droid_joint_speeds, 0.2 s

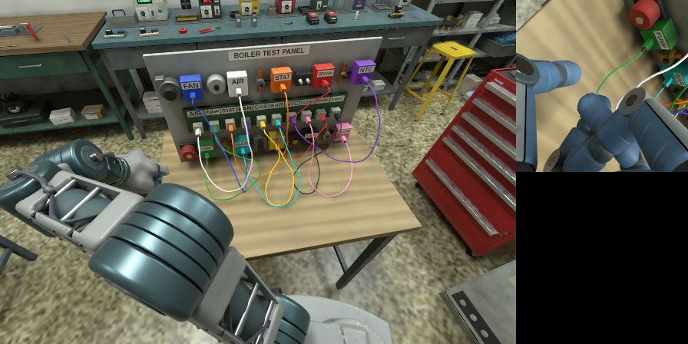R joints -89 14 17 95 52 44 94, 368 501 211, 59 0 -81, 35 -90 25, 6, tips 0 -39 157, -23 0 98, 0 -14 135, -1 0 151. Torso joints 589. Base. Head 9 50. Camera 17 175 698, 64 10 -76, 15 -99 0

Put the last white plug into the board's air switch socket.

[-0.20, -0.07, -0.09, 0.17, 0.12, 0.04, 0.17, 0.93, 0.000, 0.000, 0.000, 0.000, 0.000, 0.000, 0.000, 0.000, 0.000, 0.000, 0.000, 0.000, 0.000, 0.000, 0.000, 0.00, 0.00, 0.00]
